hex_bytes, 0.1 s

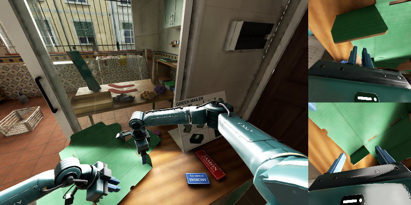R -65 498 358, 1 100 1, -37 0 93, 90. L -154 523 225, 50 85 18, -37 2 93, 16. Base. Camera 582, 0 50 87, 100 0 0

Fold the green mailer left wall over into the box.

8008008008008008002ED8047F8804800800800FFF800800800
